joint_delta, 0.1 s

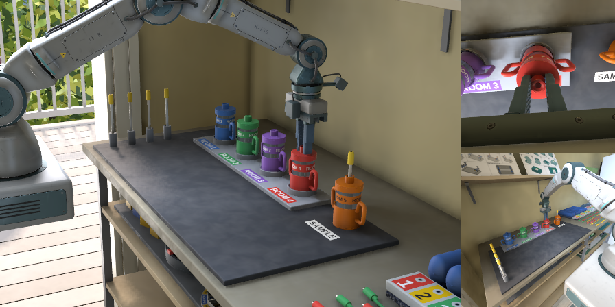R joints 15 54 3 62 -3 63 -13, 702 -158 134, 0 0 -100, 2 -100 0, 18. Torso joints 538. Base. Camera -119 -1502 656, 40 86 -33, 91 -42 0

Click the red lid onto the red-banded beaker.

R500501500499500501500514 B500500500
